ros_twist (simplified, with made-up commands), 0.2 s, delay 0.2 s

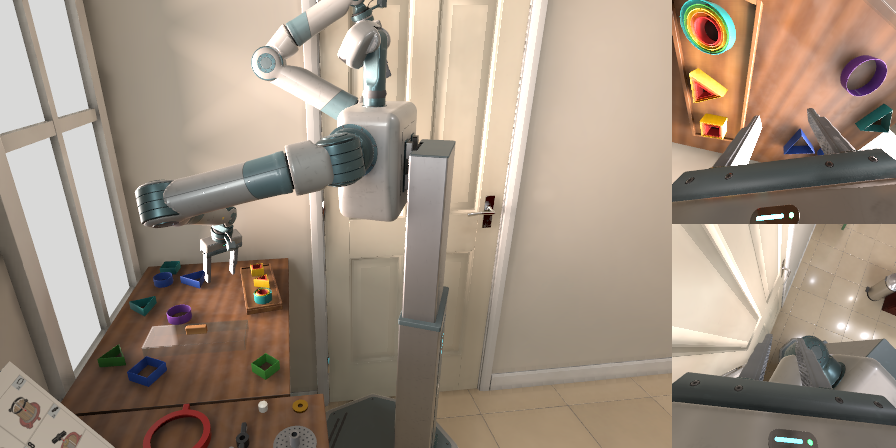R 108 -314 735, -32 -26 -91, -63 77 0, 41. L 578 70 96, 27 -16 -95, 50 87 0, 81. Base. Camera -245 1166 807, 31 -87 -38, -94 -33 -2

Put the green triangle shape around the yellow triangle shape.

right_twist: {linear: {x: 0.000, y: 0.002, z: 0.000}, angular: {x: 0.00, y: 0.00, z: 0.00}}
right_gripper: {position: 0.041}
left_twist: {linear: {x: 0.061, y: 0.223, z: -0.004}, angular: {x: 0.04, y: 0.15, z: 0.57}}
left_gripper: {position: 0.081}
cmd_vel: {linear: {x: 0.000, y: 0.000}, angular: {z: 0.00}}
